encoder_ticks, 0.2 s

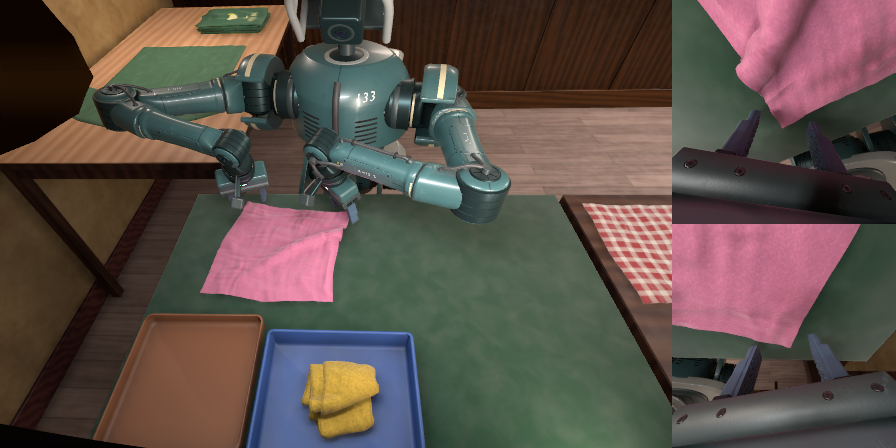R joints 103 55 -101 137 -70 96 -128, 247 -210 831, -28 -15 -95, 50 -87 -1, 60. L joints 93 16 -89 125 106 -95 68, 237 35 831, -18 16 -97, -67 -75 1, 59. Torso joints 241. Base. Camera 854 177 1448, -66 -18 -73, -22 97 -3
3217,2671,903,3610,1246,3137,588,60,3101,2226,1039,3465,3256,964,2818,59,241,0,0,2048

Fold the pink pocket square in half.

3191,2672,888,3613,1208,3121,588,60,3083,2225,1017,3465,3228,976,2815,59,241,0,0,2048
